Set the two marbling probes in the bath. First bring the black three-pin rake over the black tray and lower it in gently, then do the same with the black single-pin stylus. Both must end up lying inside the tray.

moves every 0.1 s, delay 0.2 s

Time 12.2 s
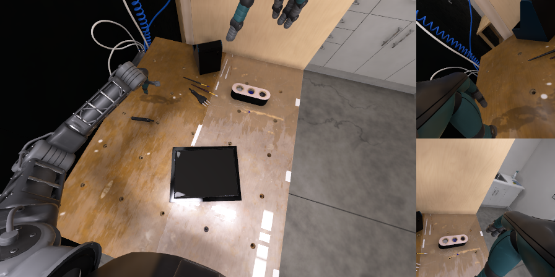C569 R519549326489599508583504556096t515488623i521606624m504606625r487607622e571518248 L426655374479598504507505400023t515480624i515427625m506457574r490460566e384612273

L566511508505526520500e543512512
L563505506506524518500e540509510
L559500504506522517500e536506508
L554498503506520516500e533503507
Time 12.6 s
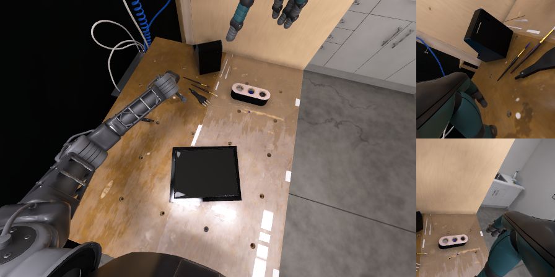C569 R519549326489599508583504556096t515488623i521606624m504606625r487607622e571518248 L452662380456587521467507406023t515480624i515427625m506457574r490460566e402619280

L548495502506518514500e529502505
L541494500506515512500
L533495499505511509500
L525496499504508507500
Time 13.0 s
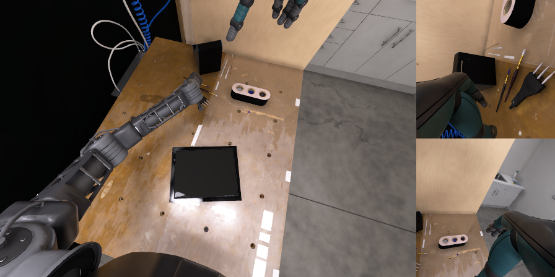C569 R519549326489599508583504556096t515488623i521606624m504606625r487607622e571518248 L475660382447573543440503420023t515480624i515427625m506457574r490460566e417621283

L515496500503506504500
L507499500501503502500
hold
L501500500500500500500
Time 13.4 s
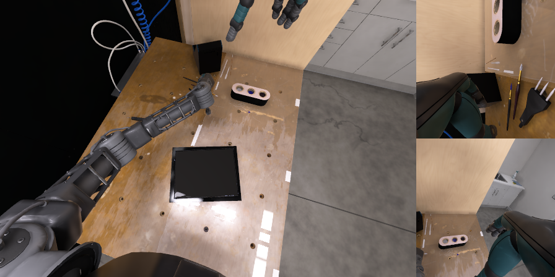C569 R519550326489599508583504556096t515488623i521606624m504606625r487607622e571518248 L486658383445564554430500429023t515480624i515427625m506457574r490460566e423621284

hold
hold
L496511503
L493524507
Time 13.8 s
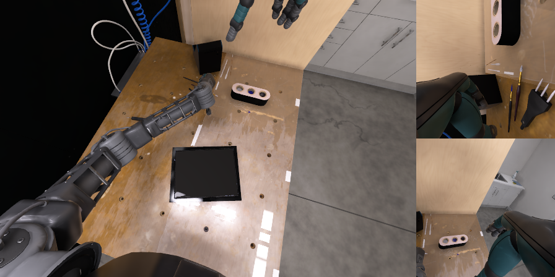C569 R519550326489599508583504556096t515488623i521606624m504606625r487607622e571518248 L486658383445564554429500429023t515480624i515427625m506457574r490460566e423621284

L490539511
L489547513
L489546511
L491538508
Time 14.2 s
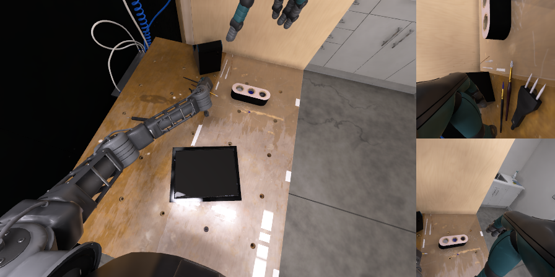C569 R519550326489599508583504556096t515488623i521606624m504606625r487607622e571518248 L483669386445564554430500429023t515480624i515427625m506457574r490460566e425622283

L496528505
L499521502
L500515500
L500511499
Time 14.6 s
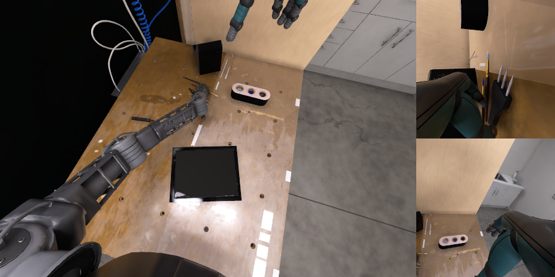C569 R519550326489599508583504556096t515488623i521606624m504606625r487607622e571518248 L480684389445564554429500429023t515480624i515427625m506457574r490460566e431623282

L499508499
hold
L498508498t503498501i501497501
hold
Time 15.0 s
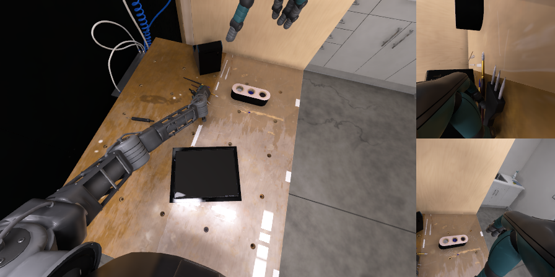C569 R519550326489599509583504556096t515488623i521606624m504606625r487607622e571518248 L481686390446563555429501429023t513481624i514429625m506457574r490460566e433623282

Lt504497500i501496501
L497507497t504492500i501502501
L497503497t503492500i501503501
L498498497
L498498498t502494500i501506500
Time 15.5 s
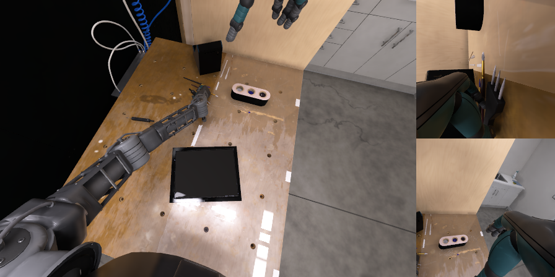C569 R519550326489599509583504556096t515488623i521606624m504606625r487607622e571518248 L481686390446563555429501429020t513478625i514430625m506457574r490460566e433623282

Lt501494500i500507500
Li500506500
Lt500495500i500507500
Lt500499499i500504499
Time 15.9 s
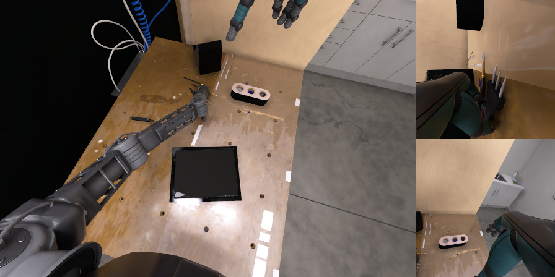C569 R519549326489599508583504556096t515488623i521606624m504606625r487607622e571518248 L480685389445564554429500429009t515470625i515435626m506457574r490460566e432623282

Lt500494498i501507498m500500499r500500499
Lt501488496i502512496m500500497r500500497
Lt502483495i503514495
Li502514495m500500497r500500497
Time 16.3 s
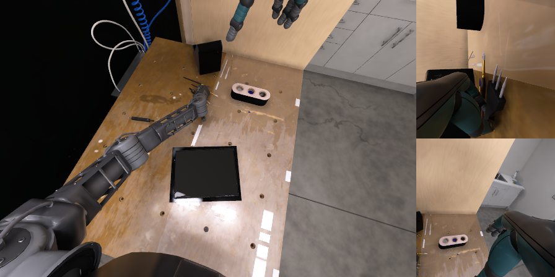C569 R519550326489599508583504556096t515488623i521606624m504606625r487607622e571518248 L480685389445564554429500429007t515470624i515438626m506457574r490460566e432623282

Li502514495m500500497r500500497
L500498500m500500497
L500490500m500500497r500500497
L500479499
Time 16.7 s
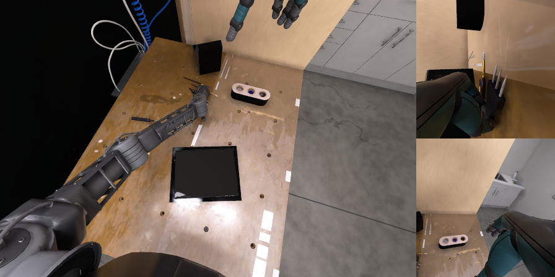C569 R519550326489599508583504556096t515488623i521606624m504606625r487607622e571518248 L480685389445564554429500429006t515469624i515439625m506456570r490460562e432623282

L499467494500501500500m500500497r500499497
L498462485
L497470469500502500500
L497484454500503500500m500500497r500499498e461509485
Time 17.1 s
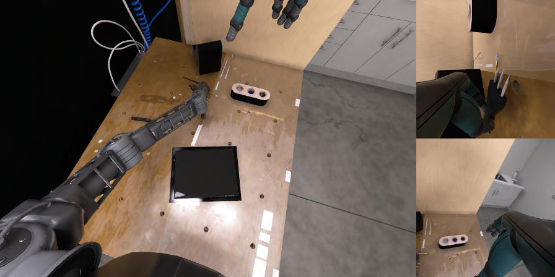C569 R519550326489599508583504556096t515488623i521606624m504606625r487607622e571518248 L480675387446564555429500430006t515469624i515439625m506456567r490459558e427623282

L496494445500504500500
L496498444499504500500
L496500445499503500500m500499499r499499499
L496500444499503500500
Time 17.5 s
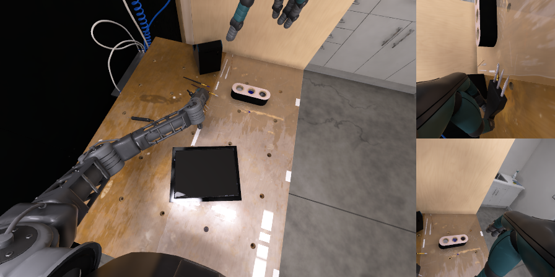C569 R519549326489599508583505556096t515488623i521606624m504606625r487607622e571518248 L479668369449564558425501433006t515469624i515439625m507456564r490458556e412626276

L496501444500503500500
L496500444500504500500e475502480
L496500445499504500500e476500481
L496499445499503500500e479500480
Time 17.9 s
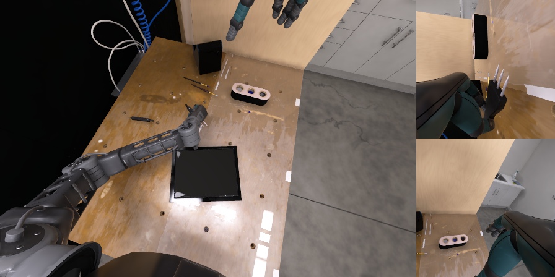C569 R519549326489599508583505556096t515488623i521606624m504606625r487607622e571518248 L478669346452564560422500437007t515468624i515439625m507455563r489457555e400629267

L496500445499503500500e481501479
L497500444499504500500e482500479
L496500445500504500500e483500480
L496500445500503500500
